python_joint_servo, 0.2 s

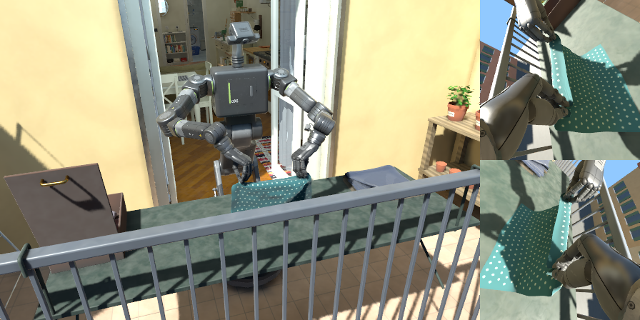R joints 69 32 -68 76 85 -61 -38, 576 -115 966, 12 -5 -99, 33 94 -1, 0, tips 14 38 124, 19 50 125, 4 50 125, -12 47 122, -28 49 109. L joints 64 24 -48 61 81 -76 -61, 600 132 966, 13 2 -99, -15 99 0, 0, tips 16 -42 125, 24 -51 126, 4 -51 125, -13 -47 122, -28 -49 109. Torso joints 358. Base. Camera 1791 -346 1623, -89 17 -42, 20 98 -4
right.servo_j([1.203, 0.566, -1.178, 1.323, 1.479, -1.061, -0.656])
right.gripper.move(0.000)
right.move_thumb(0.014, 0.038, 0.124)
right.move_index(0.019, 0.050, 0.125)
right.move_middle(0.004, 0.050, 0.125)
right.move_ring(-0.012, 0.047, 0.122)
right.move_little(-0.028, 0.049, 0.109)
left.servo_j([1.109, 0.410, -0.835, 1.062, 1.405, -1.323, -1.057])
left.gripper.move(0.000)
left.move_thumb(0.016, -0.042, 0.125)
left.move_index(0.024, -0.051, 0.126)
left.move_middle(0.004, -0.051, 0.125)
left.move_ring(-0.013, -0.047, 0.122)
left.move_little(-0.028, -0.049, 0.109)
torso.move(0.358)
base.move(0.000, 0.000, 0.000)

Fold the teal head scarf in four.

right.servo_j([1.193, 0.549, -1.184, 1.289, 1.460, -1.038, -0.661])
right.move_thumb(0.019, 0.067, 0.112)
right.move_index(0.019, 0.033, 0.118)
right.move_middle(0.005, 0.043, 0.121)
left.servo_j([1.123, 0.369, -0.837, 0.957, 1.405, -1.307, -1.129])
left.move_thumb(0.019, -0.071, 0.111)
left.move_index(0.019, -0.034, 0.118)
left.move_middle(0.005, -0.044, 0.122)
left.move_ring(-0.013, -0.047, 0.121)
